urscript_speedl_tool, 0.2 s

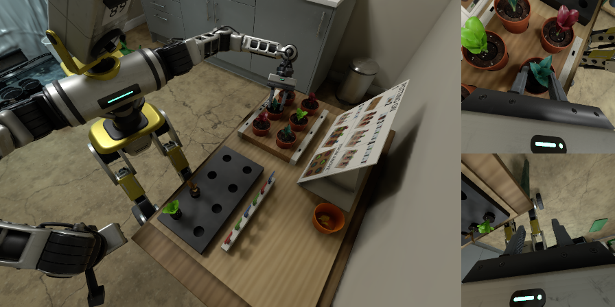R -296 574 144, -20 94 28, -81 0 -59, 54. L 186 652 725, -22 77 -60, -94 0 34, 39. Base. Camera 748, 0 81 59, 100 0 0

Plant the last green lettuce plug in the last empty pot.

speedl(in_tool([0.000, 0.000, 0.000, 0.00, 0.00, 0.00]), a=5) # right
rq_move(131) # right
speedl(in_tool([-0.001, 0.001, -0.082, 0.00, 0.00, 0.00]), a=5) # left
rq_move(164) # left
set_base([0.000, 0.000, 0.00])
